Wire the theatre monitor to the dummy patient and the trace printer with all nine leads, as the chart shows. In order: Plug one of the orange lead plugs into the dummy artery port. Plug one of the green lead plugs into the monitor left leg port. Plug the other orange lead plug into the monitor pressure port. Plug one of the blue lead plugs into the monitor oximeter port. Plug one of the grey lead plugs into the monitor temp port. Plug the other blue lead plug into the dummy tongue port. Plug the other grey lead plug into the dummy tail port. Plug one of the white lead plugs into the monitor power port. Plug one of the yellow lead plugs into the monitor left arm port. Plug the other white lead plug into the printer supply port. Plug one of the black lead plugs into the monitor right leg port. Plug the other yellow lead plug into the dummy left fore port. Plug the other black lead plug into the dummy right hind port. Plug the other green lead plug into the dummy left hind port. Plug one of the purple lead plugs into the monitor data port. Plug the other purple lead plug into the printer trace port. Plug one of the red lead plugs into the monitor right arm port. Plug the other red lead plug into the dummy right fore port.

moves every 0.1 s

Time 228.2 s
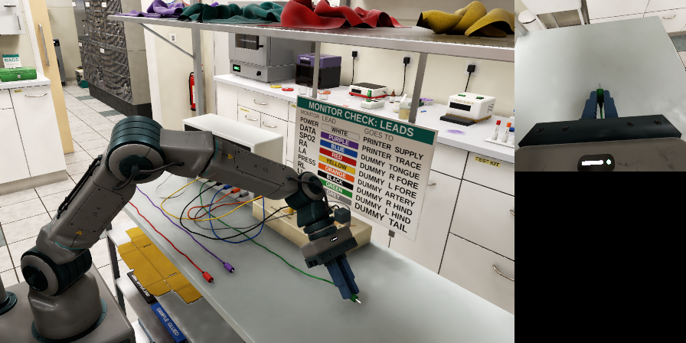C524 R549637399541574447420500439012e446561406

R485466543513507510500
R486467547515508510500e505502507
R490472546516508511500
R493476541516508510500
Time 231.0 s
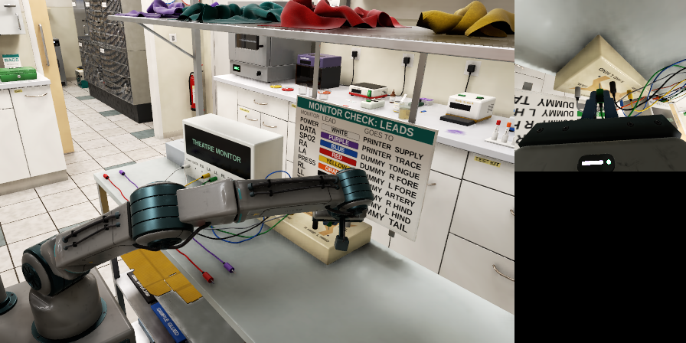C524 R545624450501571571400500502012e459583387

Re500502496
R500500501500500500500
hold
R500501500501500500500
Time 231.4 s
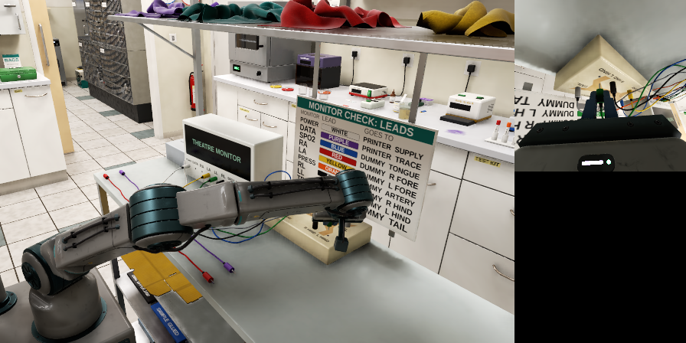C524 R546624450501571571400500502012e459583386

R499502498
R499504497502500500500
R499504497
R499505497502500500500
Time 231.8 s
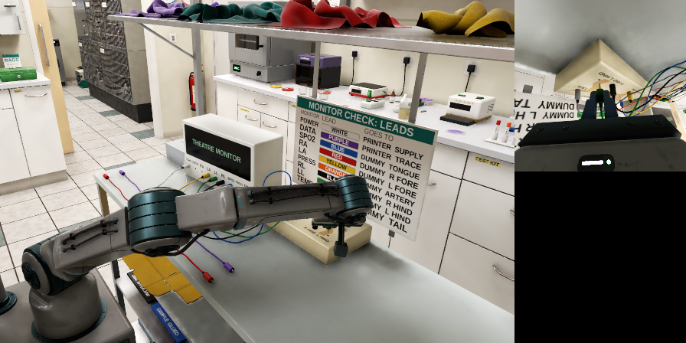C524 R545626449501569572400500502012e459584384

R499505498
R500506499
R500506500
R500506501
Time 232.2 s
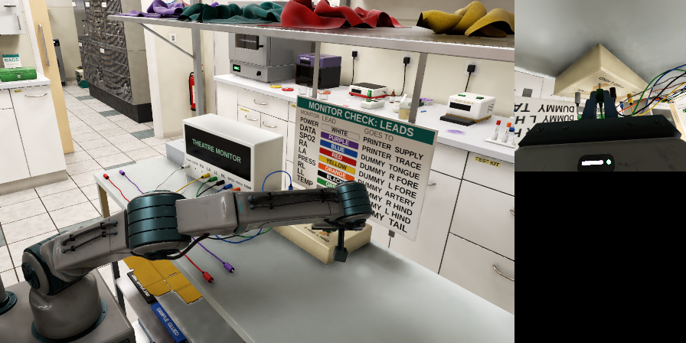C524 R545628449501568573400500502012e459585383

R500507500
R500508501
R500508501
R500508501
